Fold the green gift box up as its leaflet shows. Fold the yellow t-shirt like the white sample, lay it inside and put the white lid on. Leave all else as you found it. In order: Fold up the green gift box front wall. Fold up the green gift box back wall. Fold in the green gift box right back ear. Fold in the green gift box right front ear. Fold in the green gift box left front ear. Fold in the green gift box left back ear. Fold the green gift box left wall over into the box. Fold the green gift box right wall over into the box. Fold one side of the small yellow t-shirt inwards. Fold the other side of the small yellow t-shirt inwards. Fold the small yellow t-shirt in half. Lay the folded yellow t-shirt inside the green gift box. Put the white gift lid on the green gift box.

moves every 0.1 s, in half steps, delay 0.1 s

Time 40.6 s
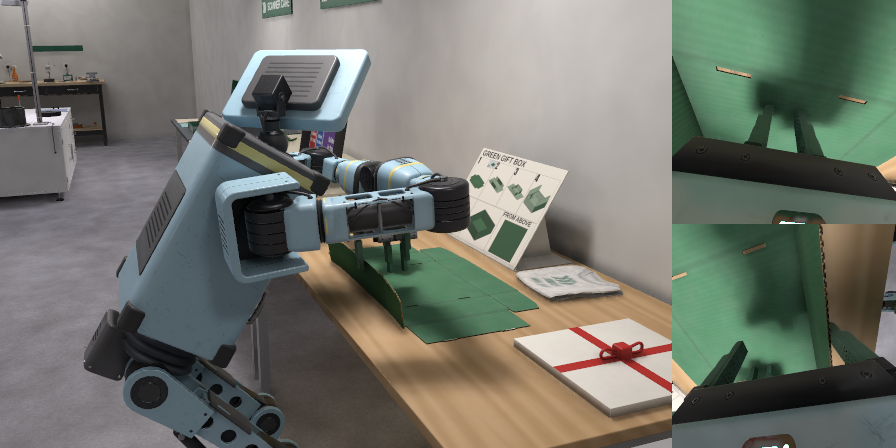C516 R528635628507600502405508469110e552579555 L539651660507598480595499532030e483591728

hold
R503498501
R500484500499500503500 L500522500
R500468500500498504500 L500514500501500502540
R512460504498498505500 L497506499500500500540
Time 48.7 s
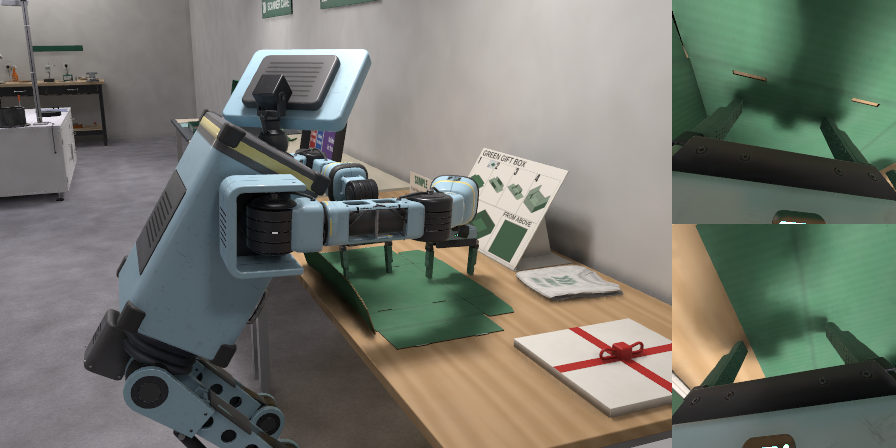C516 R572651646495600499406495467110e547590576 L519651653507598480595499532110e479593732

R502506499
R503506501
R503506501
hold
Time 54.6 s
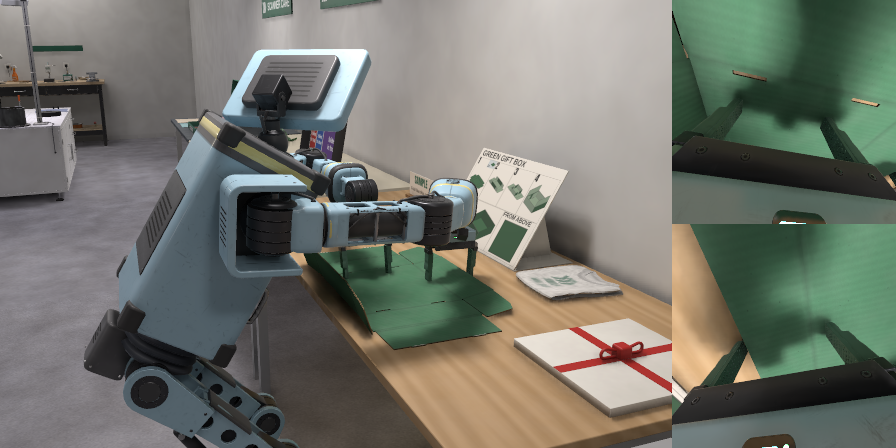C516 R571652646496600499406496466110e547592575 L519651652507598480595499531110e479593732

R490502497e504496492
R493500498
R496494500
R495486498
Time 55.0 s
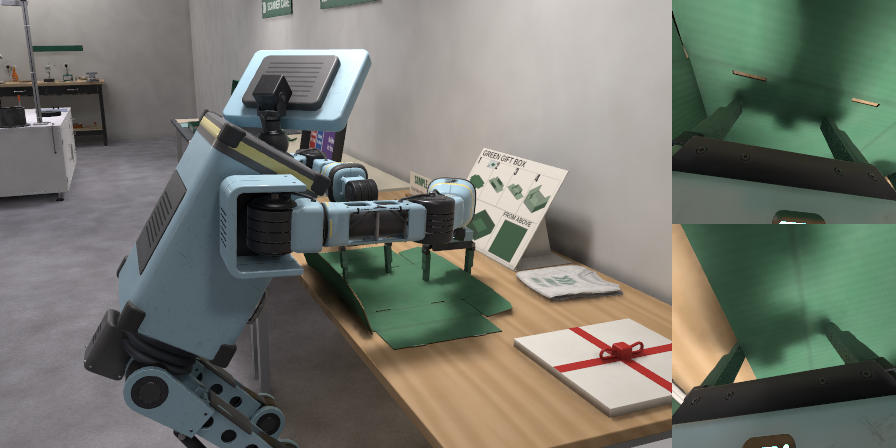C516 R570652645497600499406497466110e548591573 L519651652507598480595499531110e479593732

R493482498
R490480497
R490478497
R488476496
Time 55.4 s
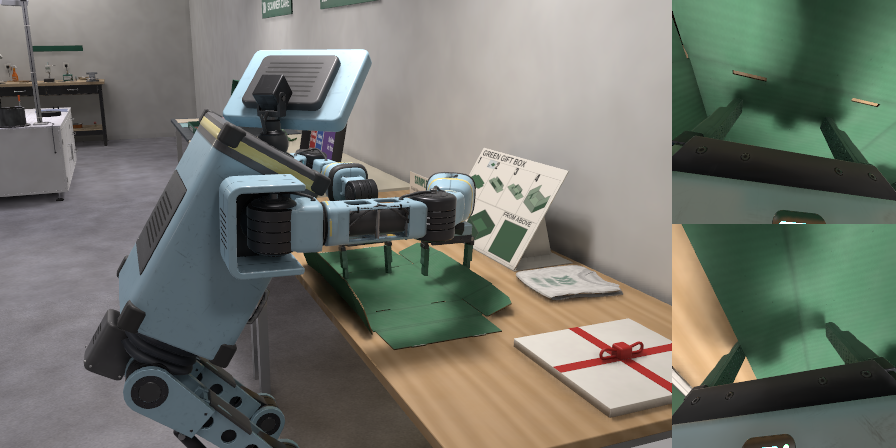C516 R569647645497600499406497466110e548589572 L519651652507598480595499531110e479593732

R485474495
R483474494
R481476494
R478478493
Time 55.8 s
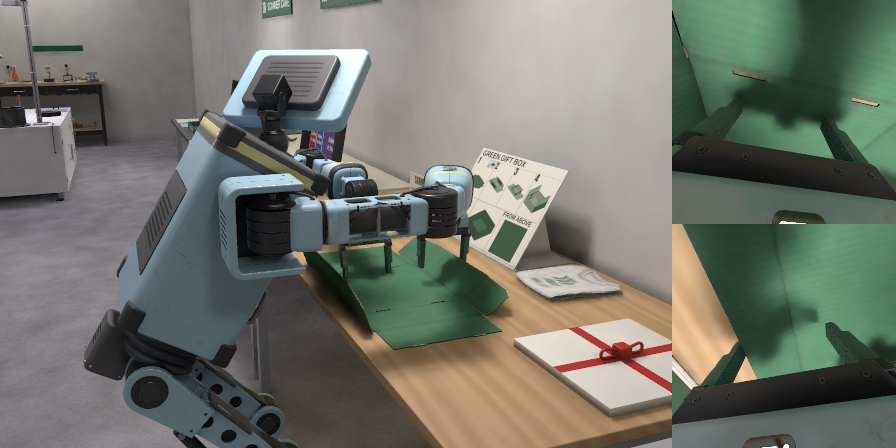C516 R566642644497600499406496466110e549586571 L519651652507598480595499531110e479593732

R476478492
R478482491
R485490495
hold
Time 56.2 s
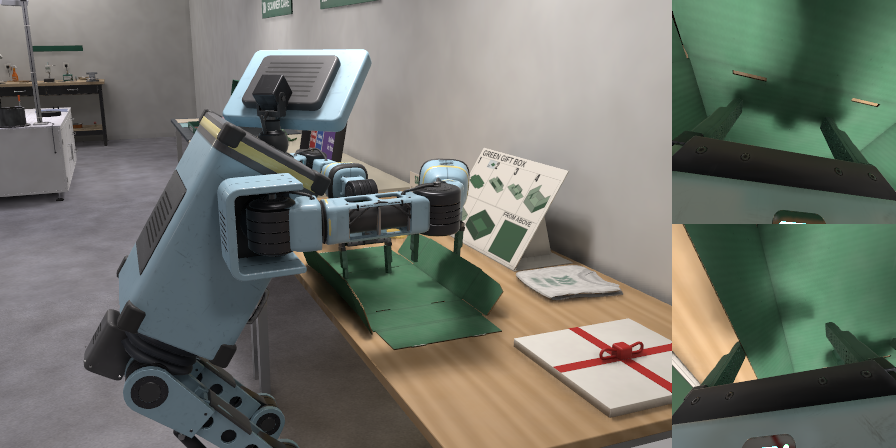C516 R562637643497600499406497466110e550584568 L519651652507598480595499531110e479593732

hold
hold
R481496490
R463492480e507492472
R456498474e507492467
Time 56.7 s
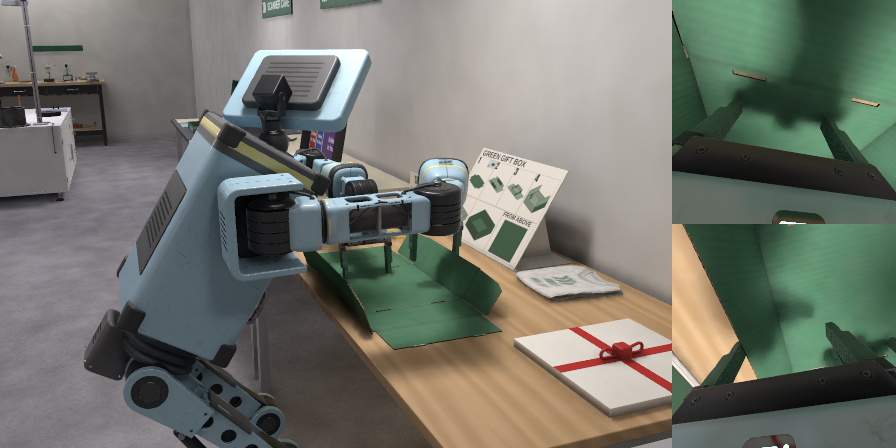C516 R560636642497600499406497466110e550584567 L519651652507598480595499531110e479593732

R459502475
R459506475
R461508476
R465512481
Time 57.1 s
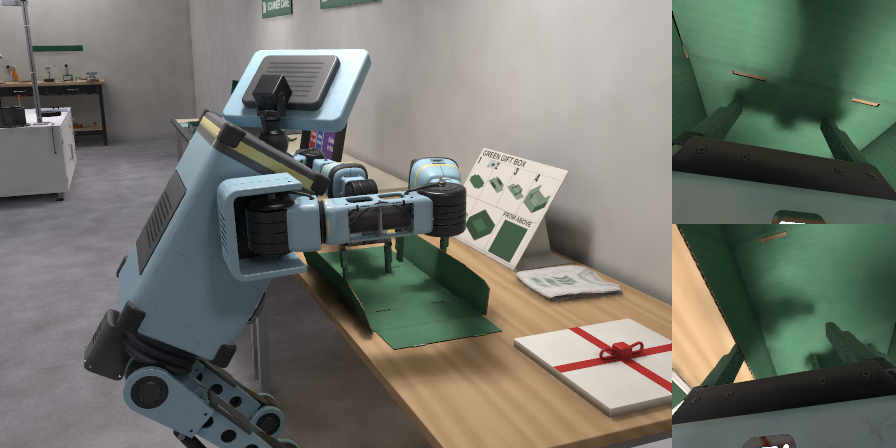C516 R550636636497600499406497466110e552583559 L519651652507598480595499531110e479593732

R467514487
R469518490
R473520491
R478522491
